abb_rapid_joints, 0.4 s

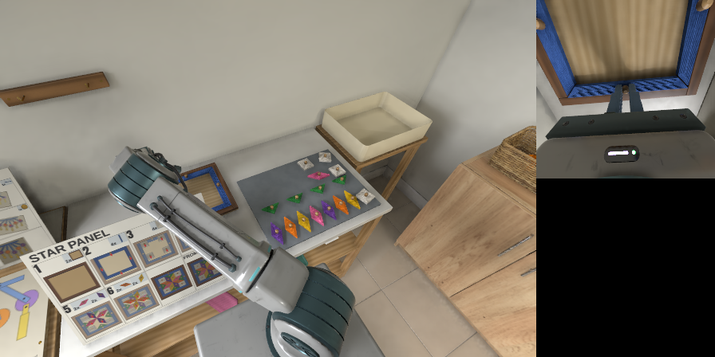R joints -36 69 -28 65 34 54 92, 666 239 35, -1 0 -100, -100 -3 0, 11. Torso joints 568. Base. Camera -5 117 798, 60 -28 -75, -43 -90 0
MoveAbsJ [-35.6,69.4,-28.2,64.7,33.6,53.7,91.8], vmax, fine, tool0;
g_MoveTo 11.5;
Set_torso [568.5];
Set_base [0.0,0.0,0.0];

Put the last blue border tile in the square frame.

MoveAbsJ [-35.5,69.9,-28.1,64.4,33.8,53.4,92.0], vmax, fine, tool0;
g_MoveTo 0.5;
